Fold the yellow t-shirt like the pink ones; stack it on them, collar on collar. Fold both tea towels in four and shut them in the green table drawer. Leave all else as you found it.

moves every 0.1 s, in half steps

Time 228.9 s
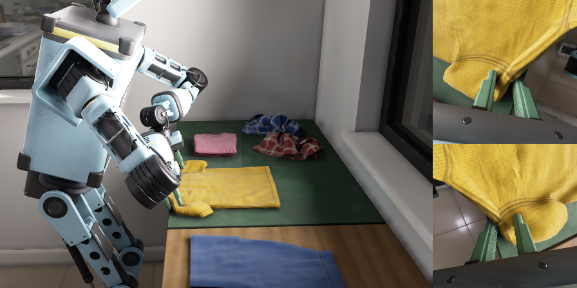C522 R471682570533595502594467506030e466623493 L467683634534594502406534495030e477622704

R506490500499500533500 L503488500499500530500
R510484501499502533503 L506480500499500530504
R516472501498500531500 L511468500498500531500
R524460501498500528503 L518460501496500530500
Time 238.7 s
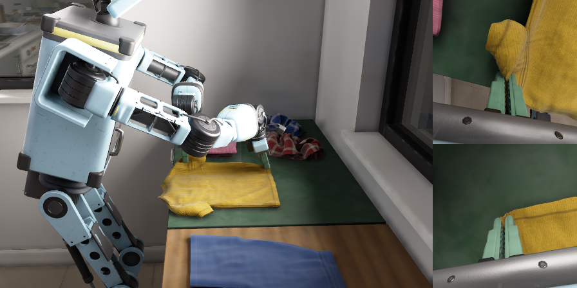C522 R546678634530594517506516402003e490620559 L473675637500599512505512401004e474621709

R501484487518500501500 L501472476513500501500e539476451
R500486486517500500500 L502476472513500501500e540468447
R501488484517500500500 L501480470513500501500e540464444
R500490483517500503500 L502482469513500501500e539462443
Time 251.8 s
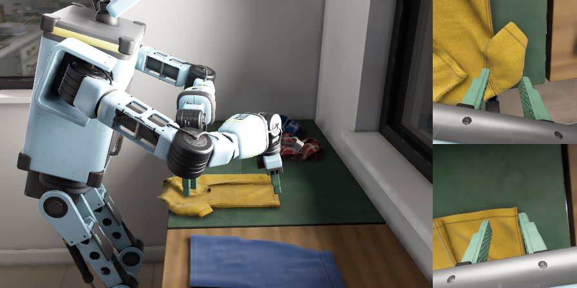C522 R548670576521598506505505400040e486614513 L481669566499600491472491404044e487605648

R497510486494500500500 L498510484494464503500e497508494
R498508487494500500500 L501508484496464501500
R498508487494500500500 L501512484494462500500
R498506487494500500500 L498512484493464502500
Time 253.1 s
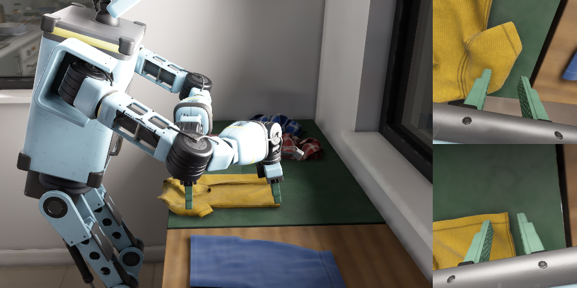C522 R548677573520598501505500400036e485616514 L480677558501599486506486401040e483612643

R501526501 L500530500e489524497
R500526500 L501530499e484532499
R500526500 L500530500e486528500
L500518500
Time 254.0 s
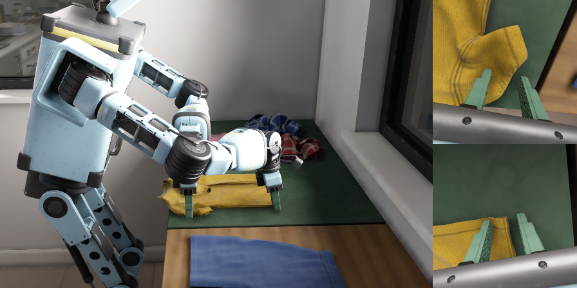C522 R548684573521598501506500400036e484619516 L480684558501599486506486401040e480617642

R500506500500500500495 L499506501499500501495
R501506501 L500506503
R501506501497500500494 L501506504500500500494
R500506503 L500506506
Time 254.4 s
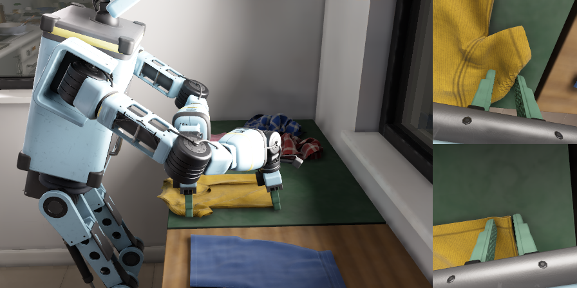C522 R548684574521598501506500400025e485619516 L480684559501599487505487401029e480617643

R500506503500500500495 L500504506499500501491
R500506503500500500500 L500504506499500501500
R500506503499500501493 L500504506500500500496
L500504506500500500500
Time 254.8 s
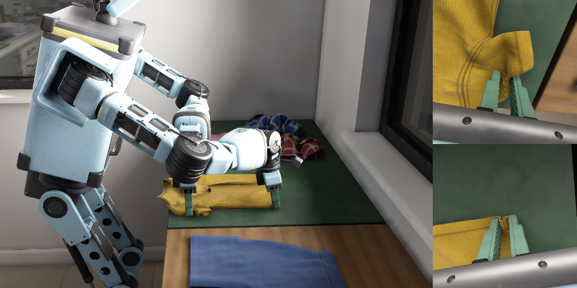C522 R548684575520598501506500400013e485619517 L480684560501599486505486401016e480618644

R500506503500500500496 L500504506500500500494
L500504506
R500506503499500499497 L500502506500500500497
R499506504 L502502507
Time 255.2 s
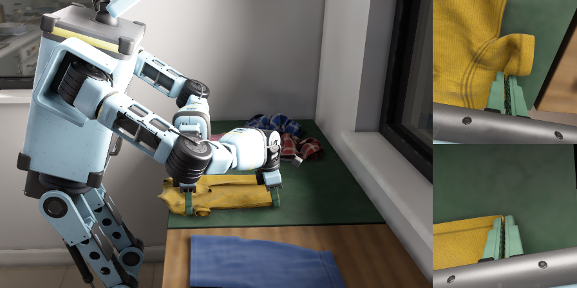C522 R548684575521598501506500400004e485619517 L480684561501599486505486401005e481618645

R499506504499500501500 L502502507
R499506504 L500502506
R500506506 L500502506
L500502506501500501500
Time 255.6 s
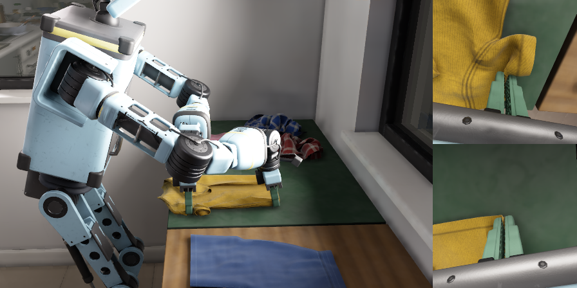C522 R548684576521598501506500400004e485619518 L480684562501599486505486401005e481618646

hold
hold
hold
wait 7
R499496501494500500500 L501486504494500500500
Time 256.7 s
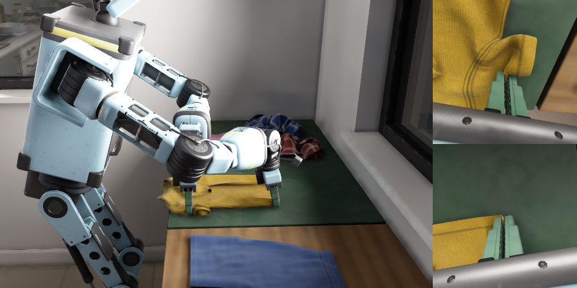C522 R548684576521598500505499400004e485619519 L480684562501599486505486401005e481618646

R499486504487500499500 L502470507492500500500
R500478506484500499500 L500462511489500500500
R500476506483500500500 L499464513487500499500
R500480508483500500500 L497468517487500499500
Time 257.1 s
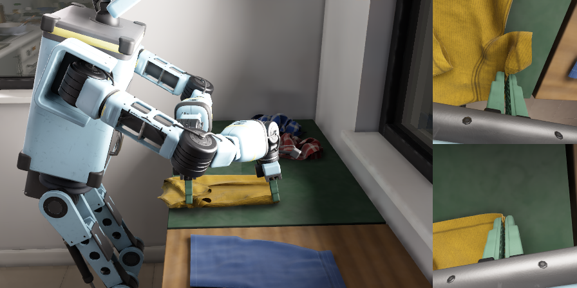C522 R548679577521597489506488401004e488617522 L480676564501597477505477403004e484617653

R500484511484500499500 L497470520489500500500
R500488511484500499500 L499472524489500500500
R500488511484500499500 L499476527490500499500
R499488513483500500500 L499480530490500499500e509494548
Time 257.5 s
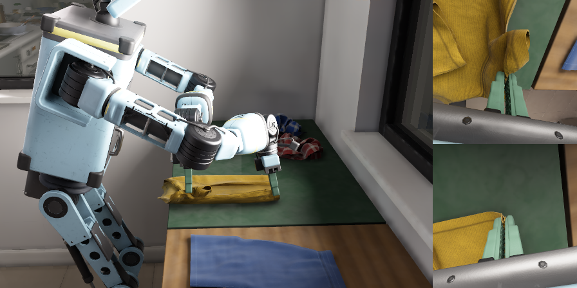C522 R548676580522595478505476403004e491615528 L480670570502595469505469405004e486616663

R499492513483500500500 L498482531489500500500
R500492514484500499500 L498486534490500502500
R499492516487500499500e510488532 L496488535492500500500
R499496516486500500500 L496492535490500499500
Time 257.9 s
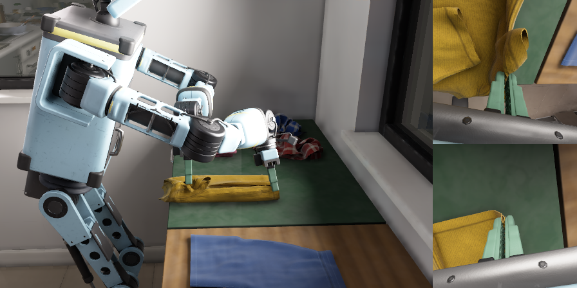C522 R548674583523592467505465406004e493613536 L479667577502592462505462408004e487616674

R499498516484500499500 L499494535489500500500
R499500516484500499500 L498500537489500500500
R499500516484500499500 L498502537490500499500
R499502516486500500500 L496504535490500499500
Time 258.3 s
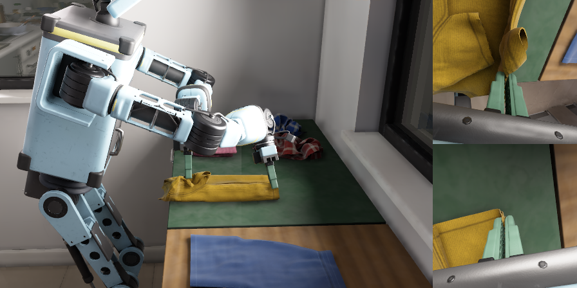C522 R548674586523587457505455411004e494612544 L479667585503589455505455411004e484618686

R499504516486500500500 L498504534489500500500
R500506514484500499500 L498510534489500500500e482504555
R499508516483498497500 L498514534489500500500
R499510513483498500500 L500518531489500500500
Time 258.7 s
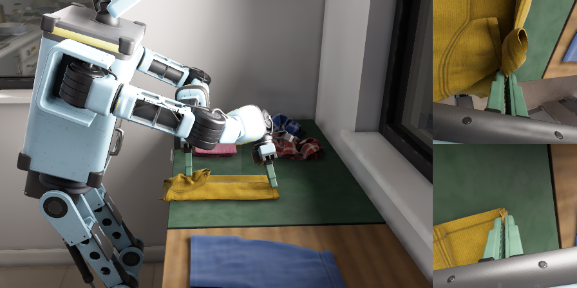C522 R548675590524581447505444417004e493613554 L478669592503585447505447415004e480620698

R497512511483500500500 L499524527489500500500
R499514510482500499500 L497528523487500499500
R499516507482500499500 L499530518487500499500
R500518506482500499500 L500534514487500499500
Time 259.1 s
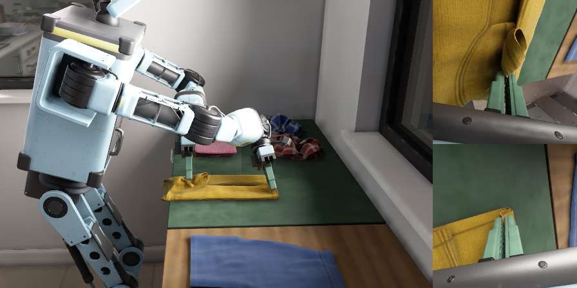C522 R547678591524573436504434425004e491614565 L478675597504580440504439421004e474623707

R499518504484500499500 L500534508487500499500
R500510503490500499500 L500522506
L499506501497500500500
hold
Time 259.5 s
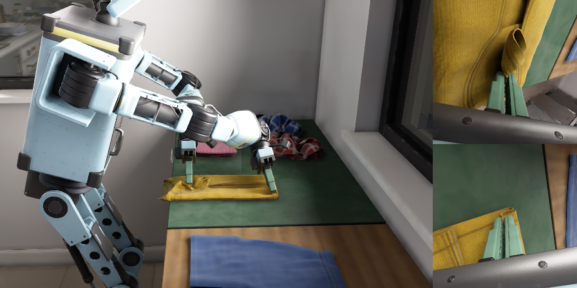C522 R547680592525569432504429430004e488615573 L478679598504577436504436424004e470626710

hold
hold
R499500501500500500504 L501500501500500500503
R500498500500500500506 L501498501500500500507
hold
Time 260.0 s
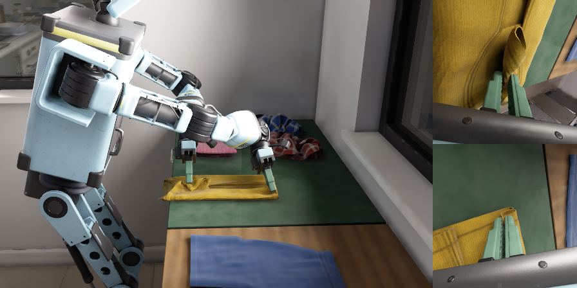C522 R547680592525569432504429430004e488615573 L478679598504577436504436424011e470626710

R500498497500500500511 L500498500500500500505
R499498499
R500498500500500500512 L500498500500500500506
R500498500 L499498501
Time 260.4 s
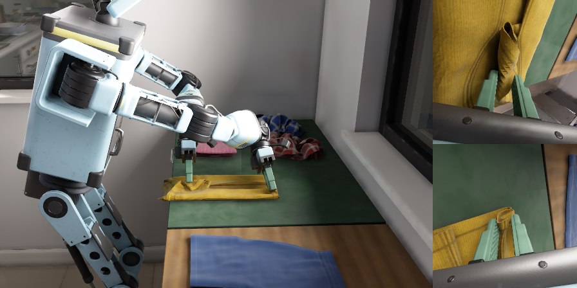C522 R547680591525569432504429430020e488615572 L478678598504577436504436424022e470626710

R500498503 L499498504
R499494513506500500500 L500494514504500501500
R498490525511500500500 L500490525508500500503
R499486530516500501500 L499486530511500500500
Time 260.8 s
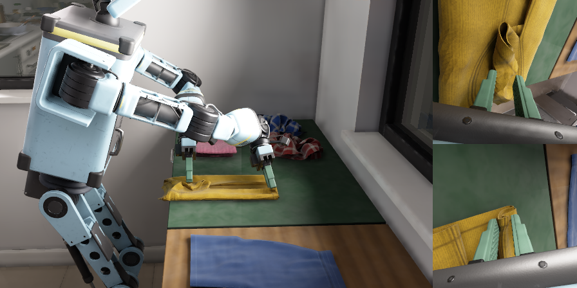C522 R547678594525572435504432427020e489614572 L478677601504579438504438422025e470624712

R499486527517500503505 L496484527513502501500
R500484517520496505500 L499482518517506500500e524470495
R500486508523492508500 L500484508518508498500e532470481
R501486501523490508500 L500484503520510497500
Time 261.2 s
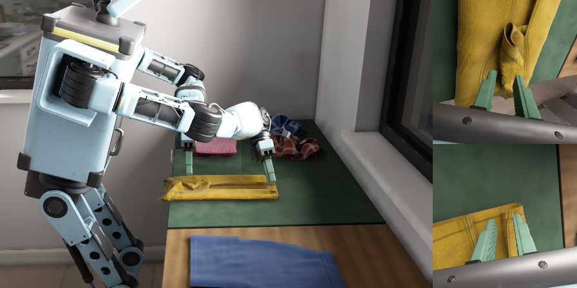C522 R547675598523581447508444418025e492612565 L478673605502585447501447415025e474619712

R500486503523490508504e515488447 L499484501520512497500
R500482503523492508500 L500484503520512497500
R500482500524492510500 L501484501520510497500
R501484496524490510500 L503484500521510495500
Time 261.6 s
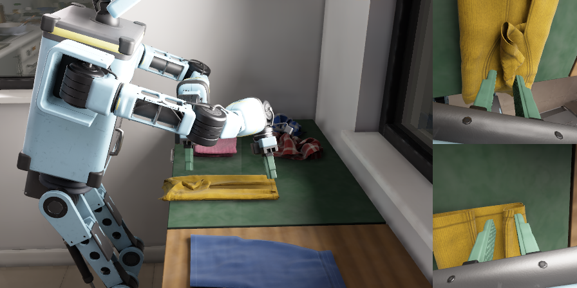C522 R547672599521591463518460410029e494611554 L478670606501592460493460408025e481613705

R501482493523490508504 L503482497521512495500
R500480492523490508500 L503482497520512497500
R501480487523490508500 L503482497520510497500
R501482482521492510500 L504482493520510497500
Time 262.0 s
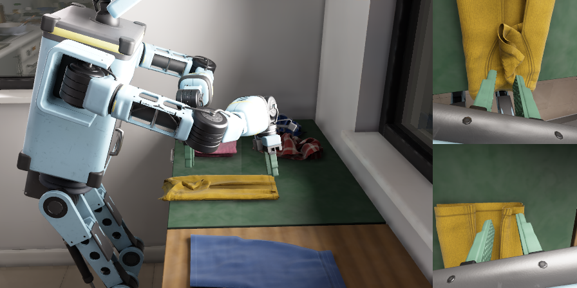C522 R547667597517597481527477407033e495610542 L479666605501597475484475405025e486607696

R501484482520492508500 L503484491518510498500
R501490487 L503488494
R499496496504498501503
hold
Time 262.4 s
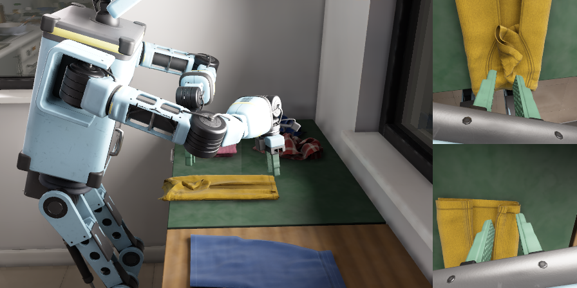C522 R547665594514599491531487406036e494610536 L479664604501598483479483404025e489604691

hold
L499500499
hold
hold
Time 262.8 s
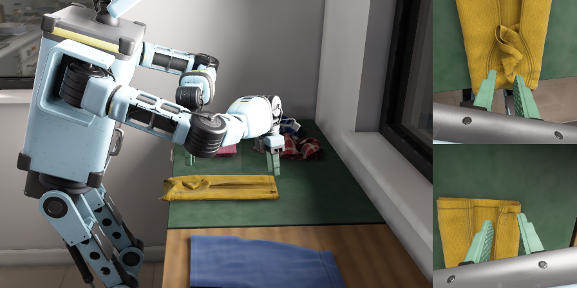C522 R547665594514599491531487406036e494610536 L479664604501598482479483404025e489604691

hold
L501502493504514499500
L504502484507530498500
L504502479507536498500e511482466
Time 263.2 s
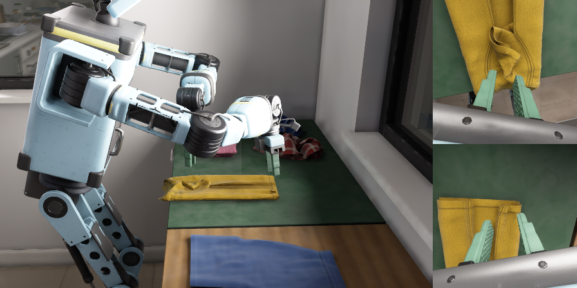C522 R547665594514599491531487406036e494610536 L479664602499599486466486407025e490603688

L504502482506534497500e511482466
L504502482507534496500
L503504483508534497500
L504502484507534498500
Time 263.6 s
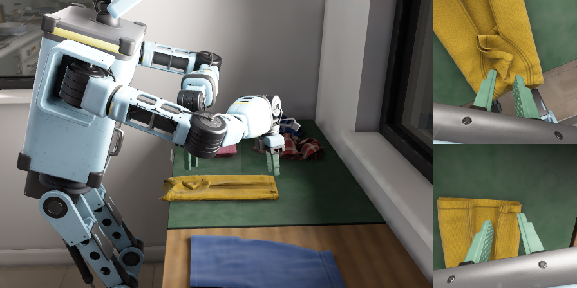C522 R547665594514599491531487406036e494610536 L480664598499600491443492418025e492600680

L504504484507534498500
L504506484506536497500
L504506484506536497500
L504506484508534497500
